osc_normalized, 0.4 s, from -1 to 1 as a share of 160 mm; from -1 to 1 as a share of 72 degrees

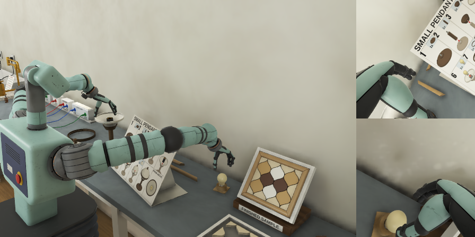R 705 -306 121, 0 0 -100, 94 -33 0, 61, tips 12 2 105, 18 76 105, 3 76 105. L 476 282 273, 0 0 -100, -91 42 0, 81, tips 13 11 103, 18 -89 104, 4 -90 105. Base. Camera -376 -1125 845, 65 67 -35, 72 -70 0

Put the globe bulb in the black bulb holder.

[-0.023, -0.034, 0.001, -0.003, -0.002, -0.003, -0.51, 0.000, 0.000, 0.000, 0.000, 0.000, 0.000, 0.000, 0.000, 0.000, -0.002, -0.002, 0.001, 0.000, 0.000, 0.000, -1.00, 0.000, 0.000, 0.000, 0.000, 0.000, 0.000, 0.000, 0.000, 0.000, 0.000, 0.000, 0.000]
